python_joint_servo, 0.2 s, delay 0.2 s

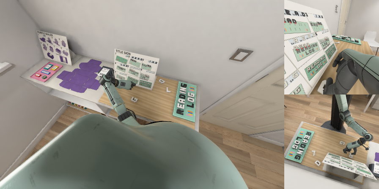R joints -73 30 73 -48 -106 131, 428 506 60, 44 24 -87, 48 -88 1, 26, tips 22 25 129, 23 88 130, 8 53 89, -13 49 80. Torso joints 647. Base. Head 41 58. Camera 82 45 792, 40 34 -85, 65 -76 0
arm.servo_j([-1.268, 0.523, 1.273, -0.841, -1.855, 2.287])
arm.gripper.move(0.026)
arm.move_thumb(0.022, 0.025, 0.129)
arm.move_index(0.023, 0.088, 0.130)
arm.move_middle(0.008, 0.053, 0.089)
arm.move_ring(-0.013, 0.049, 0.080)
torso.move(0.647)
base.move(0.000, 0.000, 0.000)
head.move(0.708, 1.018)

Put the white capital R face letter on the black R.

arm.servo_j([-1.295, 0.647, 0.954, -0.789, -1.796, 2.509])
arm.gripper.move(0.027)
arm.move_middle(0.008, 0.053, 0.090)
